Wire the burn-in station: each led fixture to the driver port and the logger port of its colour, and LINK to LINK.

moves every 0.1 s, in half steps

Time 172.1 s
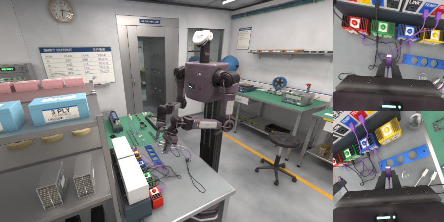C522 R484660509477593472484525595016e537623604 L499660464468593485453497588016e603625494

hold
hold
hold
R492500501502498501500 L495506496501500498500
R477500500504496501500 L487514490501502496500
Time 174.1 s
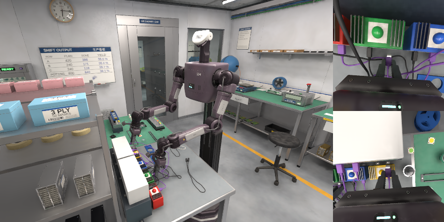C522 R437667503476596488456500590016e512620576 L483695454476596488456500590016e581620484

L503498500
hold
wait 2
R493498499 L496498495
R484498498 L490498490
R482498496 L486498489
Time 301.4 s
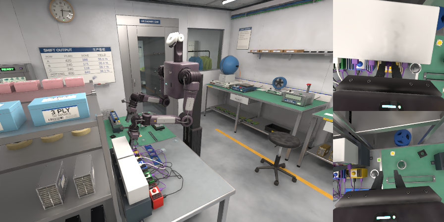C522 R418644552463589472454509588030e496625626 L437667491477597489456500590016e537624514

L504498502
L505498503499500502500
hold
hold
hold
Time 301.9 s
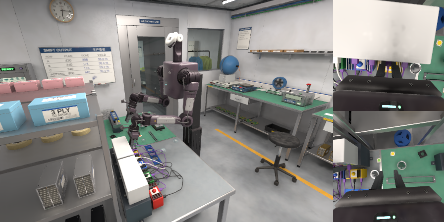C522 R417645552463589472454508589030e497625626 L437667491476596489456500590016e539624514

L504498502500500500514
hold
hold
hold
hold
hold
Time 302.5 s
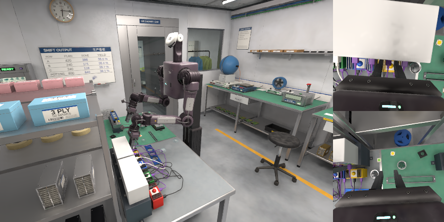C522 R418644552463589472454508588030e497625626 L437667491476596489456500590030e539624514

L502498501
L504490502
L510478503
L516458504
L525446499497502501530
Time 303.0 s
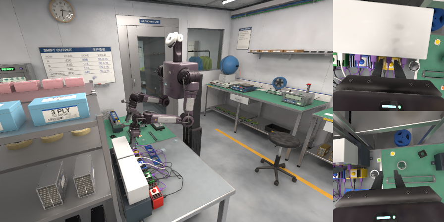C522 R417645552463589472454508588030e497625626 L439662491476596489456500590030e540624514

L541448485496504504500
L556458468493506505500
L569470456490508506500
L575478448489510508500
L576480446488510507500
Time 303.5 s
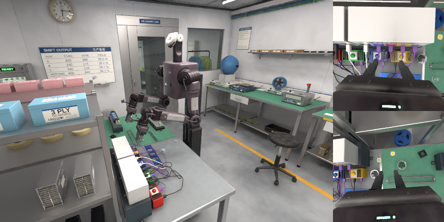C522 R418644552463589472454508588030e497625626 L454651481470594483463504593060e554625518

L573480447488510507500
L566482452488508507500
L556486459488506505500
L541490471492506503500
L526494484
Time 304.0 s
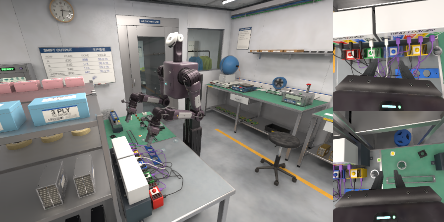C522 R418644552463589472454508588030e497625626 L471647469463590477470512595060e561622535

L511496492497500501500
L504498497
hold
hold
hold
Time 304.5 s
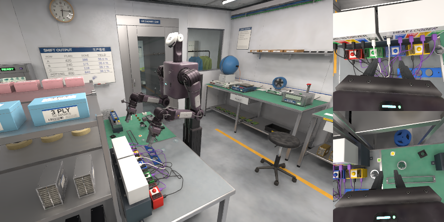C522 R417644552463589472454508588030e497625626 L472647468463590476470513594060e561622536

hold
hold
L502498501500500500528
hold
hold
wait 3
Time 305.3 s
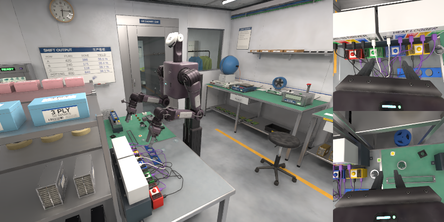C522 R417644552463589472454508588030e497625626 L472647468463590476470513594085e561622536

hold
hold
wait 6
L498502495503498499460
L496506485505498498460
L490512471508494497460
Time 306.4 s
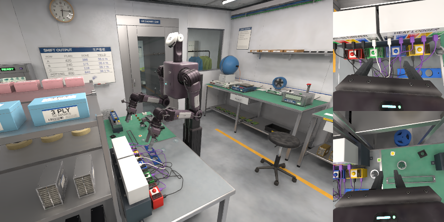C522 R418644552463589472454508588030e497625626 L472648466463590477469511594088e557622536

L485520454510490494500
L481526439513488491460
L479530434514488489468
L479526438513488491500
L486520448511490492500
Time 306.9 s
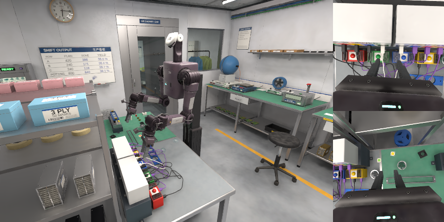C522 R417645551463589472454508588030e497625626 L466655450473595486460502591043e539624524

L490512466507492495500
L495506482504496497500
L498502495
hold
L502498501
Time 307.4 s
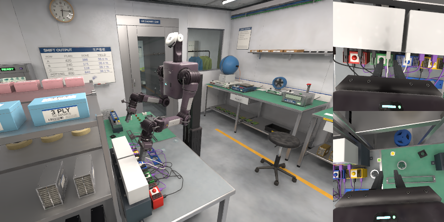C522 R418644552463589472454508588030e497625626 L464657445476596489457500590028e534624519

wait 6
L503498504
hold
hold
L501498503
hold
L499500502
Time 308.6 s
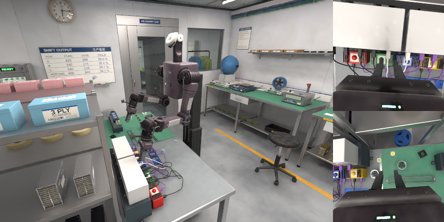C522 R417644552463589472454508588030e497625626 L464657445476596489457500590028e534624519

L496508498500498500500
L491518496
L487530494
L486538493
L491532496
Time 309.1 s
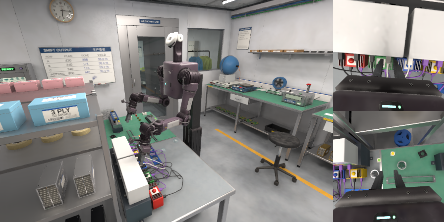C522 R417644552463589472454508588030e497625626 L461664443476596489456500590028e534624517

L497522501500500500500
L501510503
hold
hold
L502498501500500500472
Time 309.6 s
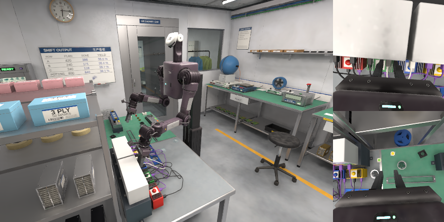C522 R418644552463589472454508588030e497625626 L461668443476597489456500590028e534624517

hold
hold
hold
hold
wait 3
L494498499
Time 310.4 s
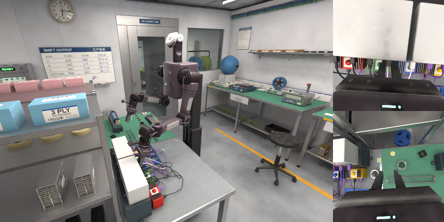C522 R417644552463589472454508588030e497625626 L461668443477597489456500590014e534624517

L487498496499500502500
L482500491498500504500
L477500488496500504500
L477500488
hold
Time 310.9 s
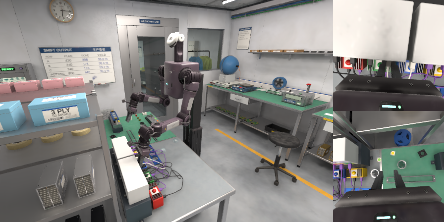C522 R419644552463588472454508588030e496625626 L460668443477597489456500590014e533623515

L477500488496500507500
hold
hold
L483500494497500505500
L490498497498500504500
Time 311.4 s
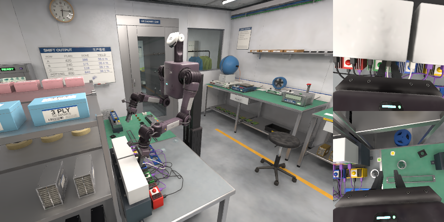C522 R418644552463589472454508588030e496625626 L460668443477597489456499590014e533623515

L497498501
L503498504497500501500
hold
L502498505499500502500
hold
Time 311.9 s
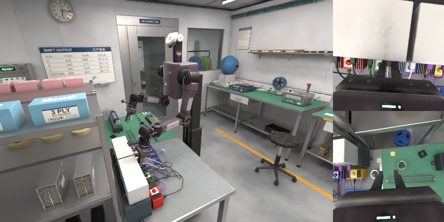C522 R417645551463589472454508589030e497625626 L460668443477597488456500590014e534624516

hold
L502498505500500500514
hold
hold
hold
hold
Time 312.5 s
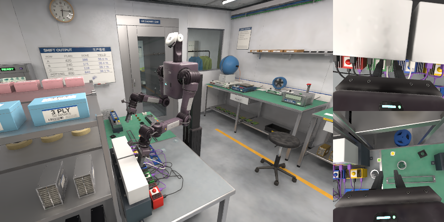C522 R418644552463589472454508588030e497625626 L461667444477597488456500590028e534624516

hold
L502498501
L504490502
L507478504
L512462508499500502500
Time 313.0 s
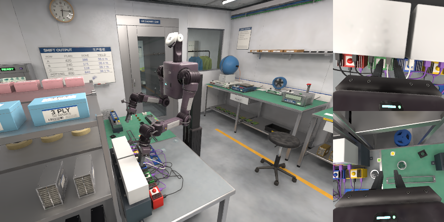C522 R417645551463589472454508588030e497625626 L462664444477597488456500590028e534624517

L516448517498502504532
L522444533496506504500
L525450548490508506500
L528460565487512509500
L528468574484514510500
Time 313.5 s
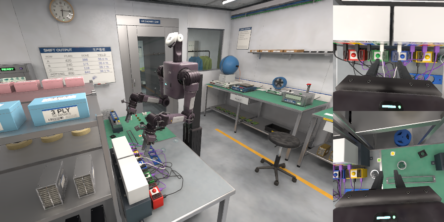C522 R417645552463589472454508588030e497625626 L468651456470594482463505593057e543624527

L525474571484512510500
L523478558487510509500
L516486539490508506500
L508492524496506504500
L504496511499502502500
